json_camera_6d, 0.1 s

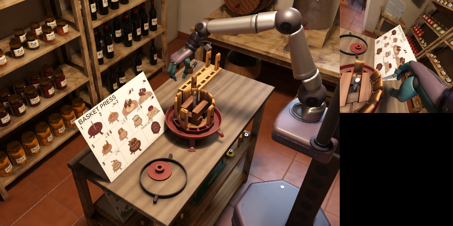R 43 -165 1526, -2 80 60, -92 22 -32, 29, tips 15 25 124, 24 69 125, 6 69 125, -10 40 66, -21 39 60. Base. Camera 1119, 0 -76 -65
{"arm": {"position": [0.043, -0.165, 1.526], "rotation": [0.391, 0.562, -0.729, -0.920, 0.223, -0.321], "gripper": 0.029, "thumb": [0.015, 0.025, 0.124], "index": [0.024, 0.069, 0.125], "middle": [0.006, 0.069, 0.125], "ring": [-0.010, 0.040, 0.066], "little": [-0.021, 0.039, 0.060]}, "base": [0.000, 0.000, 0.000]}

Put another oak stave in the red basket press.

{"arm": {"position": [0.059, -0.216, 1.584], "rotation": [0.070, 0.626, -0.776, -0.997, 0.026, -0.068], "gripper": 0.029, "thumb": [0.016, 0.025, 0.124], "index": [0.023, 0.068, 0.125], "middle": [0.006, 0.069, 0.125], "ring": [-0.010, 0.040, 0.066], "little": [-0.021, 0.039, 0.059]}, "base": [0.000, 0.000, 0.000]}
